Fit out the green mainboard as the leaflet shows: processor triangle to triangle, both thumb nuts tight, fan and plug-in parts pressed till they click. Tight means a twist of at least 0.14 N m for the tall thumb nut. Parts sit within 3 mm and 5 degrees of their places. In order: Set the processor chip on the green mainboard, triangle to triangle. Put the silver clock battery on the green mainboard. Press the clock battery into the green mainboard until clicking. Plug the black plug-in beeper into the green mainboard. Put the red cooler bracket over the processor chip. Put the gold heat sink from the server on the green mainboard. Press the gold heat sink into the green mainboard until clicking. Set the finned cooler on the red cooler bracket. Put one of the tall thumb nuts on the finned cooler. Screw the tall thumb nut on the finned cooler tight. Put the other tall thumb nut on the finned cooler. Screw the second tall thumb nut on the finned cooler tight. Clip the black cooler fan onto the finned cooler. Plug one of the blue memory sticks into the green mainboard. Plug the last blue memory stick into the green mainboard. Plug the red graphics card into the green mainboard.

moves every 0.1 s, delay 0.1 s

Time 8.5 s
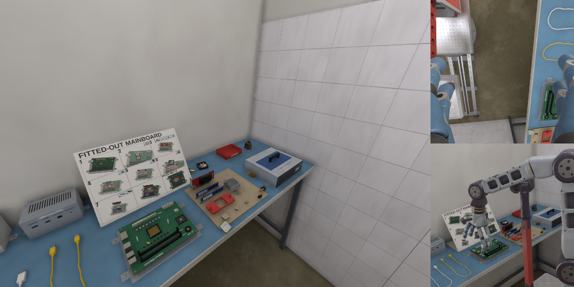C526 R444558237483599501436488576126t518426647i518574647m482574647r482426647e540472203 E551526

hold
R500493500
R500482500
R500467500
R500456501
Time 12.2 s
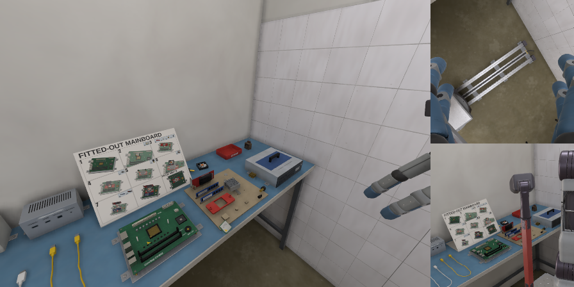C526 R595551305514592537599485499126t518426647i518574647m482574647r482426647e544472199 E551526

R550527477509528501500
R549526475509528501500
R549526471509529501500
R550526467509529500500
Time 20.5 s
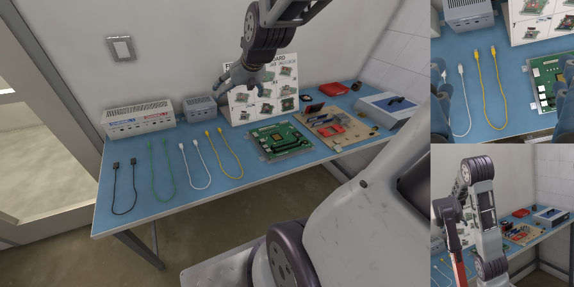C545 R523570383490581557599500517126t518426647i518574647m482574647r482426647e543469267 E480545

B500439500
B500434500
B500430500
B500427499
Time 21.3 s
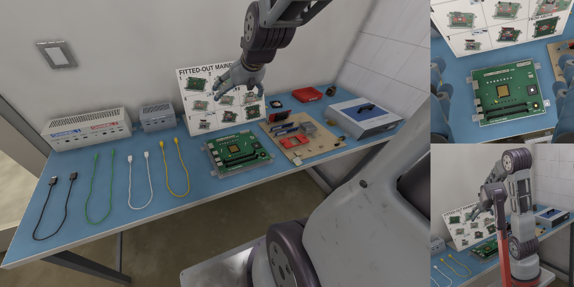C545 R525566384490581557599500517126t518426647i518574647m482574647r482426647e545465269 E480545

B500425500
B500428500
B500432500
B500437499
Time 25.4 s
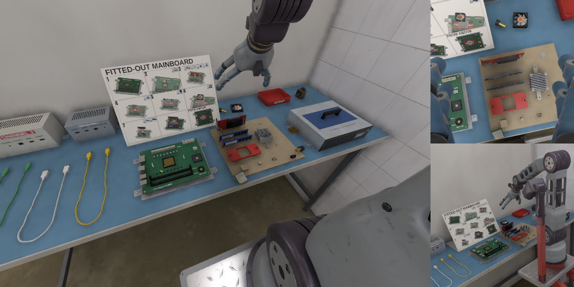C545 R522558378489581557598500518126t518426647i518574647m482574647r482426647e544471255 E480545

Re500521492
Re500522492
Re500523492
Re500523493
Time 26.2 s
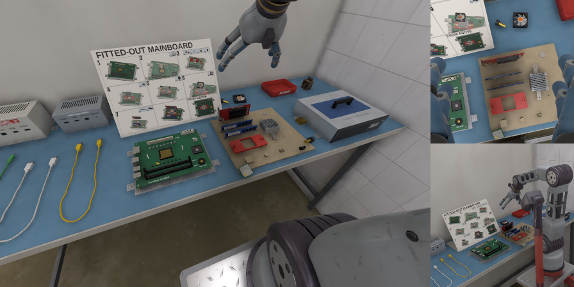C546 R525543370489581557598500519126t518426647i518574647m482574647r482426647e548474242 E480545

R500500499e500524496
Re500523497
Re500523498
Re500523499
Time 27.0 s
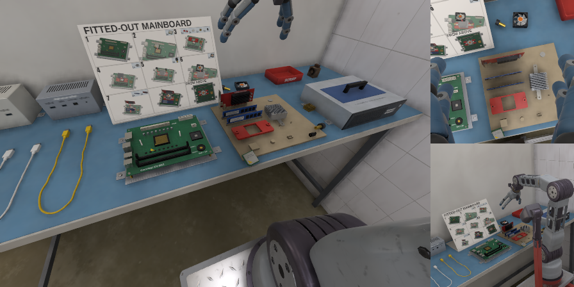C544 R524521370490581557599500516126t518426647i518574647m482574647r482426647e542471240 E480545

Re500523501
Re500523502
Re500523502
Re500522503
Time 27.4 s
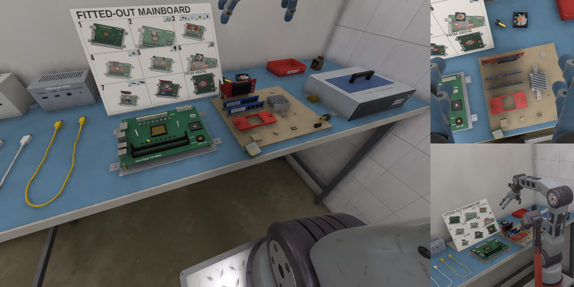C545 R521515369490581557599500517126t518426647i518574647m482574647r482426647e541474239 E480545

Re500521503
Re500521504
Re500521504
Re500521504
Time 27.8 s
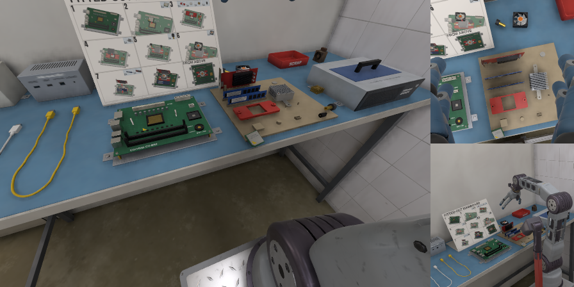C545 R521503371490581557599500517126t518426647i518574647m482574647r482426647e541471243 E480545

Re500521505
Re500521505
Re500521506
R501500500e500521506
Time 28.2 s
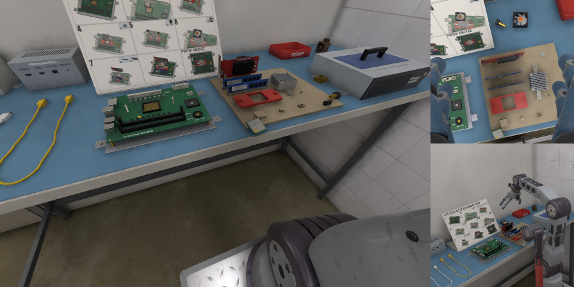C545 R521499373490581557599500517126t518426647i518574647m482574647r482426647e541475246 E480545

Re500521507
Re500521507
R500501500e500520508
Re500518507
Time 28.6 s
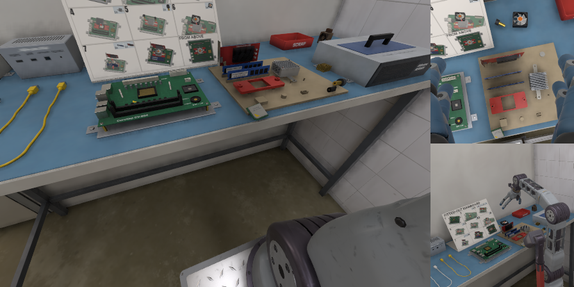C545 R523489371490581557599500516126t518426647i518574647m482574647r482426647e541474247 E480545

Re500515506
Re500513506
Re500512505
Re500512505
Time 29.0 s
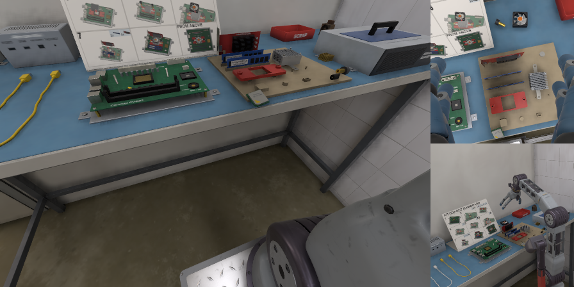C545 R519479376489581557598500518126t518426647i518574647m482574647r482426647e539469255 E480545

Re500511505
Re500509504
R500501500e500508503
Re500507503
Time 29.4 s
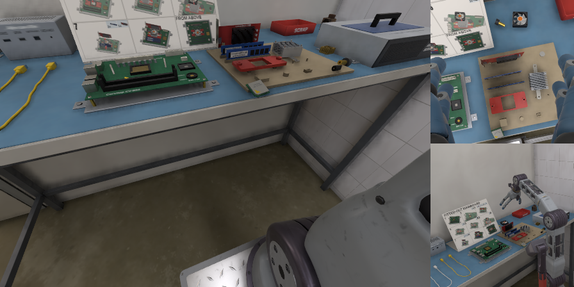C545 R519471379490581557599500517126t518426647i518574647m482574647r482426647e538465260 E480545

hold
hold
Re500503501
hold
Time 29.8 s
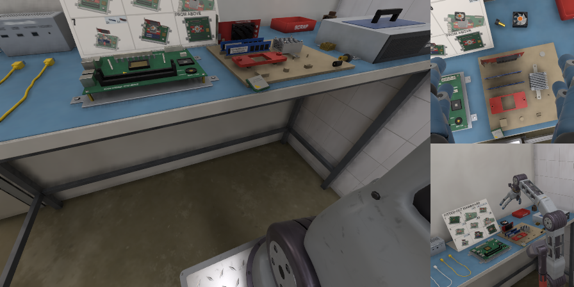C545 R521473378490581557599500517126t518426647i518574647m482574647r482426647e540468260 E480545

R500501500500501500500
R500500500
hold
hold
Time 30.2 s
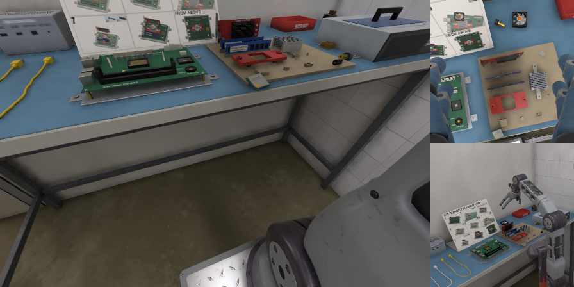C545 R520471379490581557598500517126t518426647i518574647m482574647r482426647e541467261 E480545

E501496
E501476
E502445
E503412
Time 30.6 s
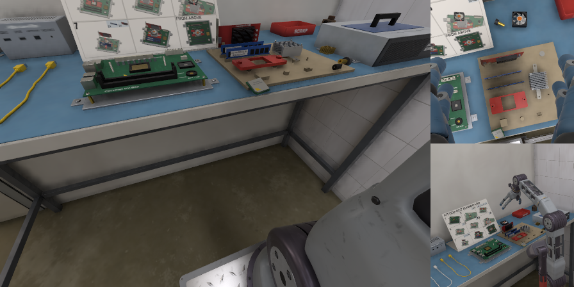C544 R520472379490581557599500517126t518426647i518574647m482574647r482426647e541467261 E480541

E504393
E504394
E503417
hold
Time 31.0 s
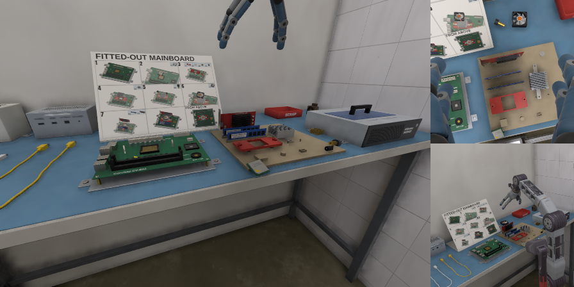C522 R521481376491581557599500515126t518426647i518574647m482574647r482426647e539477257 E481517

hold
hold
hold
hold
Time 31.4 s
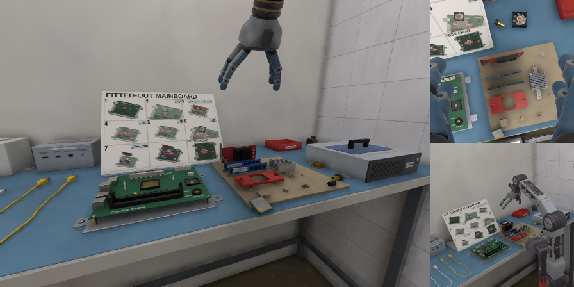C512 R522484375491581557599500515126t518426647i518574647m482574647r482426647e540479257 E481512

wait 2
R500506494499499499500t500503500i500497500m500497500r500503500
R500513488498498499500t500507500i500494500m500494500r500506500
R501517483497497498500t500509500i500491500m500491500r500509500
R501519483497497498500t500510500i500490500m500490500r500510500
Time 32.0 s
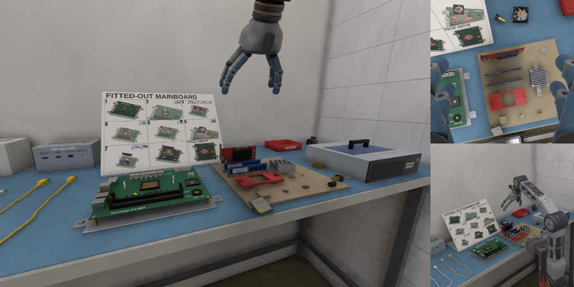C512 R522488371491583555599499517119t518433647i518567647m482567647r482433647e540480252 E481512

R501519482497497498500t500509500i500489500m500489500r500511500
R501520482496497498500t500507500i500489500m500489500r500511500
R501520482496496498500t500505500i500489500m500489500r500511500
R501521482496496498500t500505500i500489500m500489500r500511500
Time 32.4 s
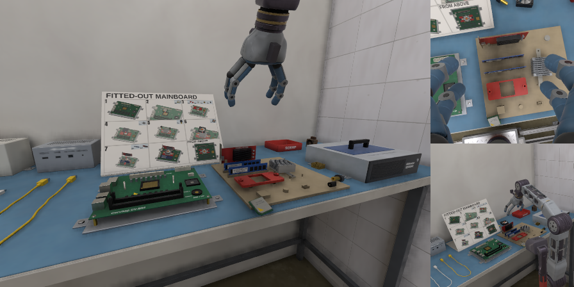C512 R523496364491585551598497522095t518443647i518554647m482554647r482446647e541480245 E481512

R502521481496497498500t500506500i500489499m500489499r500511499
R502522480496497498500t500507499i500489494m500489494r500511494
R501521480496496498500t500508500i500489490m500489490r500511490
R501520481496496498500t500509498i500489486m500489486r500511486
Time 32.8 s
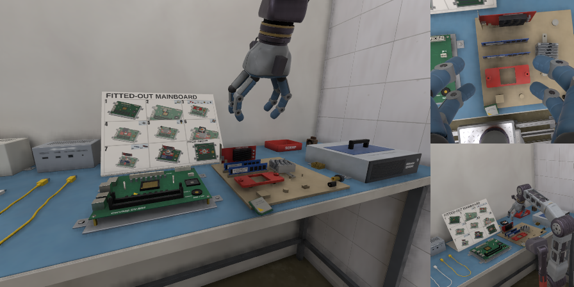C512 R523505356491588547596496527072t518451646i518539642m482539642r482461642e543482238 E481512

R501520482496496498500t500509495i500491489m500491489r500509489
R502520481497497498500t500509491i500496493m500496493r500504493
R501521481496497498500t500509488i500497497m500497497r500503497
R501522480496496498500t500509489i500499499m500499499r500501499
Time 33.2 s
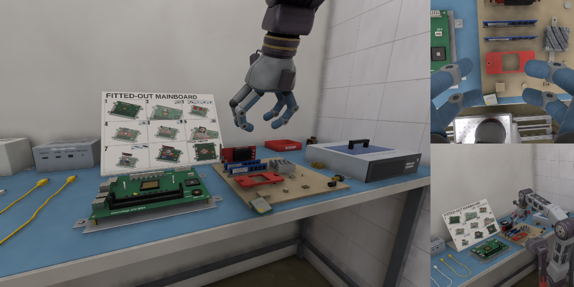C512 R524513348491590542595494532051t518463638i518531631m482531631r482469631e544483231 E481512

R501522481496496498500t500508497i500495498m500495498r500505498
R502521481496496498500t500508503i500484494m500484494r500516494
R501521482496497498500t500496503i500500501m500500501r500500501
R501521481496497498500t500499496
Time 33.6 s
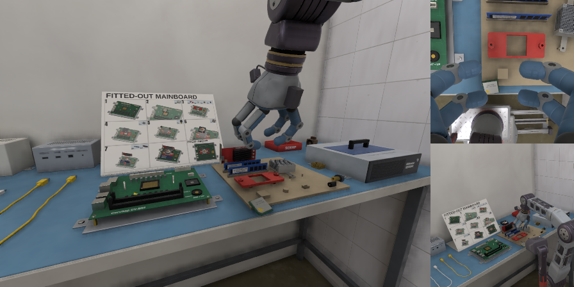C512 R524522340492593537593493537034t518471636i518521627m482521627r482479627e545485226 E481512

R501521481497496499500i500509503m500509503r500491503
R501522481496496499500
R501522482496496499500
R501522483496497498500
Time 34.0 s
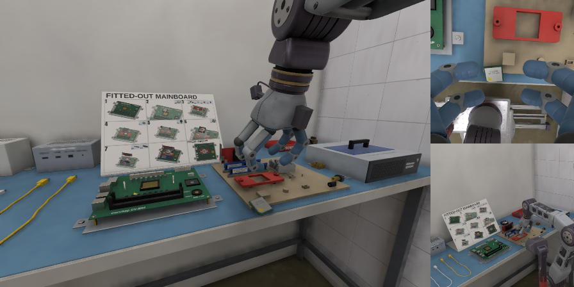C512 R525531333492594532591494542044t518470631i518530631m482530631r482470631e546487220 E481512

R501521484497497498500
R501521485497497499500
R501520490
R501519494499499500500
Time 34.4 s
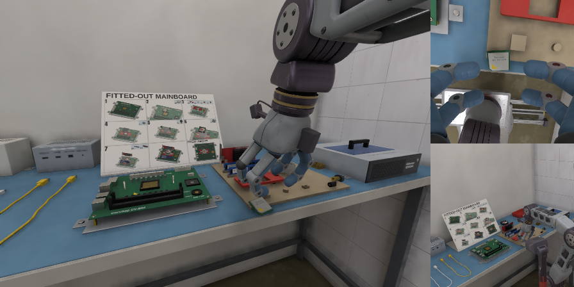C512 R525539327492596528589494545044t518470631i518530631m482530631r482470631e547489216 E481512

R500518496499499499500
R500516497
R500510498
hold
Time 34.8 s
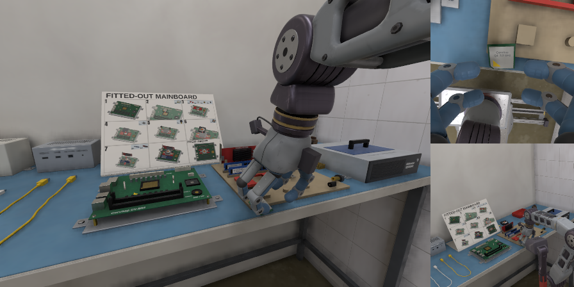C512 R525545326493596527588493546044t518470631i518530631m482530631r482470631e548489215 E481512

hold
hold
R500511501503499502500
R501521503506499504500
R501523502
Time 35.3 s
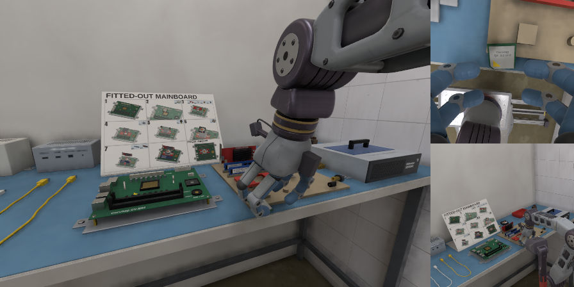C512 R525548326491595530588494547044t518470631i518530631m482530631r482470630e547490213 E481512

R501516501502500502500
R500508500
R500503499
hold
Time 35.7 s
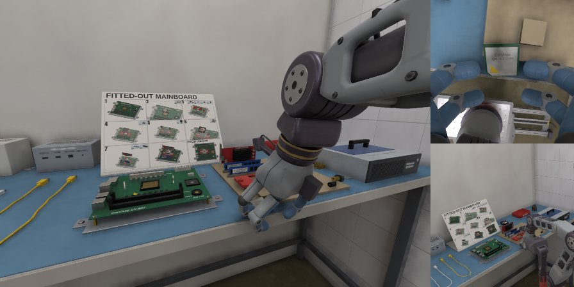C512 R526553326488594533588495547044t518470631i518530631m482530631r482470630e546491212 E481512

hold
hold
Rt500506500i500497500m500497500r500503500
Rt500509500i500493500m500493500r500507500
Rt500512500i500490500m500490500r500510500
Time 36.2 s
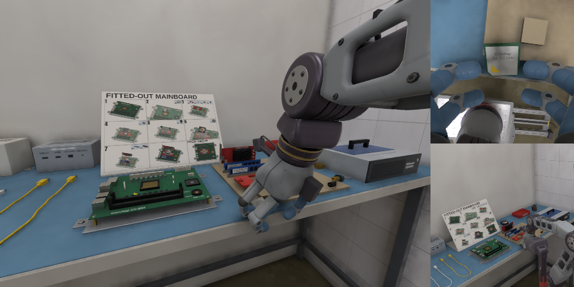C512 R526553326488594533588495547037t518475631i518528630m482528631r482472630e546491211 E481512

Rt500504500i500495500m500495500r500505500
Rt500499499i500497499m500497499r500503499
Rt500499499i500497498m500497498r500503498
Rt500501499i500496498m500496498r500504498
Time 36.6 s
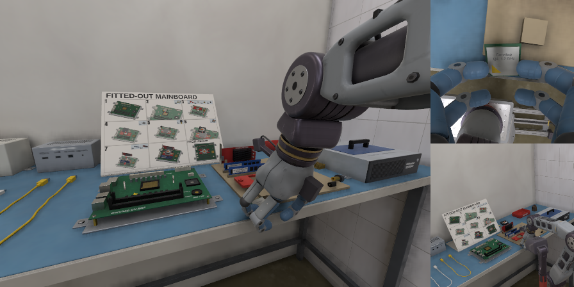C512 R526553326488594533588495547028t518478630i518522630m482521630r482479630e546491211 E481512

Ri500496499
Rt500503499i500495499m500497499r500503499
hold
Rt500504499m500498500r500502500
Ri500494498m500498500r500502500
R500497500
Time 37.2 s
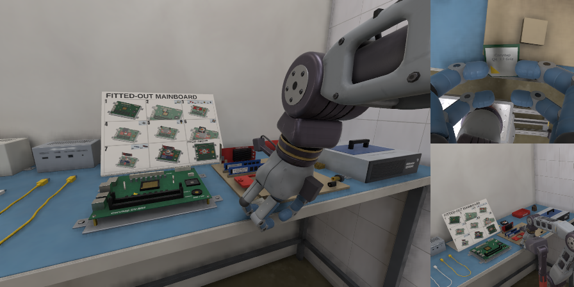C512 R526553326488594533588495547026t518479630i518521630m482517628r482483628e546491211 E481512

R499493501
R497490503499500500500
R494488506498501500500
R487483514497502501500
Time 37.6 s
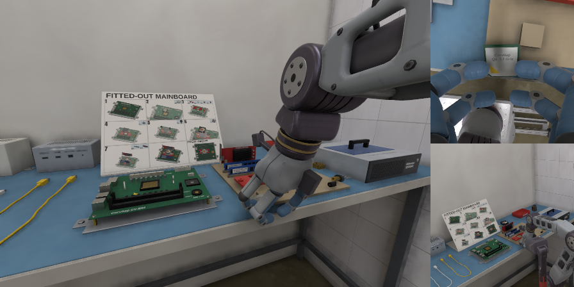C512 R524550327489594532588495546026t518479631i518521630m482516628r482484628e546490213 E481512

R479480520495503501500
R470479523493503502500
R464481521492503501500t500504499i500495499m500498500r500502500
R458485517492503501500
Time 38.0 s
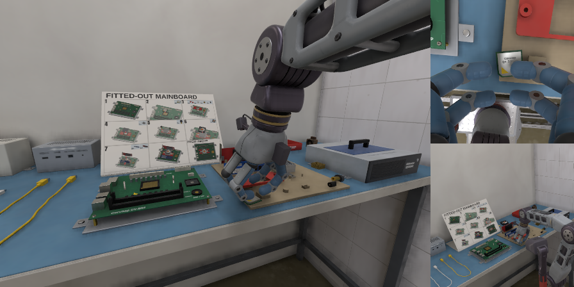C512 R513542335488596524590500543017t518483629i518516628m482516628r482484628e548484229 E481512

R463490512493503500500t500499501i500502502m500502502r500498502
R479496505t500499501
Rt500499501i500503502
Rm500501501r500499501
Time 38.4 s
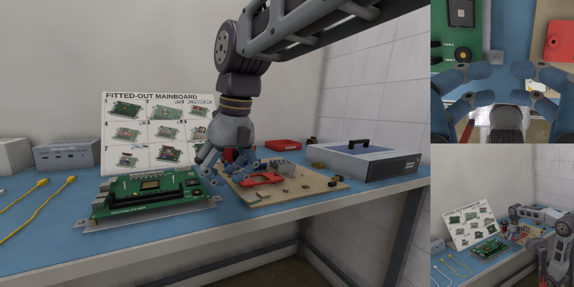C512 R504539338489598518592502540018t518483630i518517630m482517630r482483630e548482239 E481512

R500500500500500500500t500499501m500501501r500499501
R502501499500489497500t500496500i500504500m500504500r500496500
R504502499500474494500t500492500i500508500m500508500r500492500
R507503498499464492500t500490500i500511500m500510500r500490500
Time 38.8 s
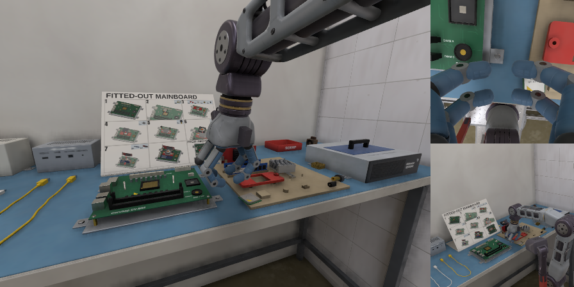C512 R505540337490598517584499554025t518479630i518520630m482520630r482480630e548482239 E481512

R507503498499461491500t500491501i500510500m500510500r500490500
R507503498498461491500r500494500
R507503498498461492500i500503500
R508503498497460493500t500499499m500501500
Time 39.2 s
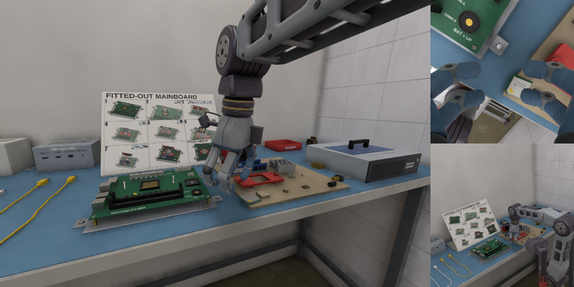C512 R507541336494599511544493590044t518470631i518530631m482530630r482471631e546481241 E481512

R508503498497460494500
R507503498497460495500
R507503498497461495500
R507503498496460496500
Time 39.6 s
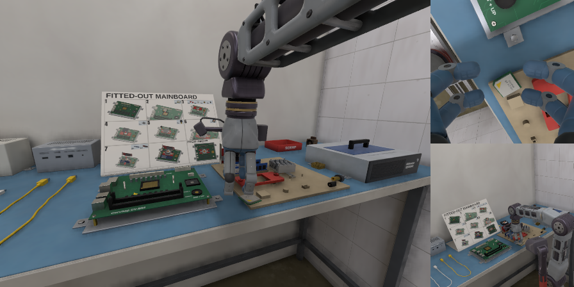C512 R511542335498600505490495599044t518470630i518530631m482530630r482470631e545481243 E481512

R507503498496461496500
R505502498497471498500
R503501499498486499500
hold
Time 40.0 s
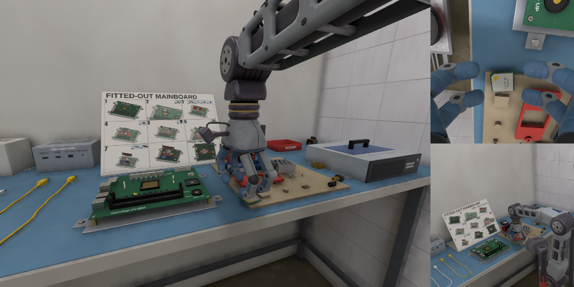C512 R513543335500600500452500588044t518470630i518530631m482530630r482470631e544481245 E481512

R500500500
hold
R500503500
R500514500
R500523500500499500500
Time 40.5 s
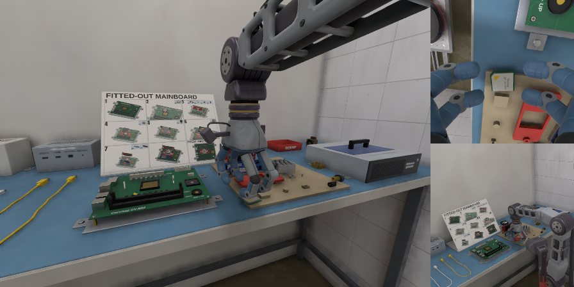C512 R513544335500600500452500588044t518470630i518530631m482530630r482470631e544480245 E481512

R500523500
R500516500
hold
R500502500
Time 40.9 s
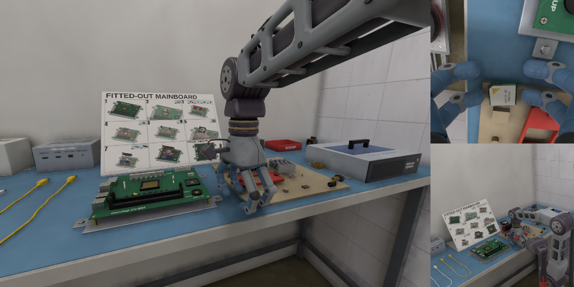C512 R513552335500600500451500587044t518470630i518530631m482530630r482470630e544480245 E481512

hold
hold
R500501500
R500502500
R500500500
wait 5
Rt500501500
Rt500505500i500496500m500496500r500504500
Rt500506500i500493500m500493500r500507500
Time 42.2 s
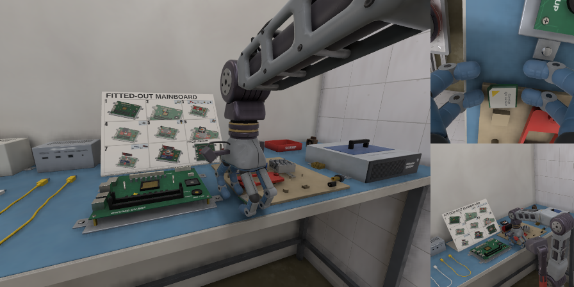C512 R513552335500600500451500587042t518471630i518529631m482529630r482471630e544480245 E481512

Ri500490500m500490500r500510500
Ri500495500m500495500r500505500
Rt500501500i500495500m500495500r500505500
Rt500502500m500500499r500500499
